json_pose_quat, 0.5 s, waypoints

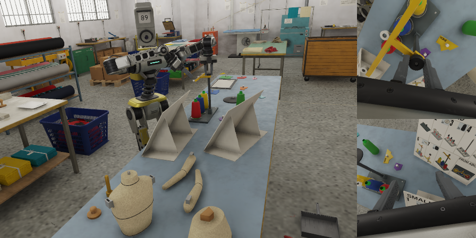R 487 -11 376, 37 60 -71, 85 -52 1, 75. L 355 275 312, 1 1 -100, 56 83 2, 28. Base. Camera 1668 -1010 712, -74 56 -37, 62 78 -6
{"right": {"position": [0.487, -0.011, 0.376], "rotation": [0.184, -0.807, -0.451, -0.334], "gripper": 0.075}, "left": {"position": [0.355, 0.275, 0.312], "rotation": [0.002, 0.295, 0.955, 0.007], "gripper": 0.028}, "base": [0.000, 0.000, 0.000]}

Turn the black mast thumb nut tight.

{"left": {"position": [0.355, 0.275, 0.311], "rotation": [0.004, 0.754, 0.657, 0.002], "gripper": 0.000}}
